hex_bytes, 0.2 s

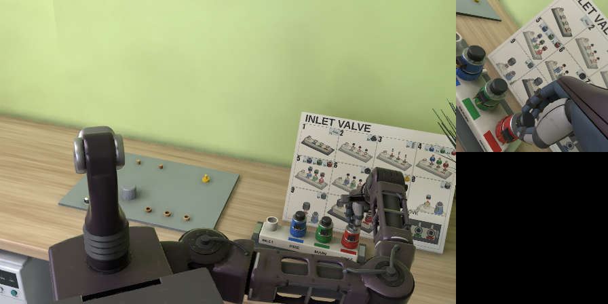R 341 764 988, 0 100 0, -4 0 100, 18, tips 13 22 104, 21 52 106, 5 53 105, -8 35 47, -18 35 42. Base. Camera 877, 2 51 86, 100 -5 0

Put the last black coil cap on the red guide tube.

7FD80C827800800800F5D800800800800800800800800800800800800800800800800800800
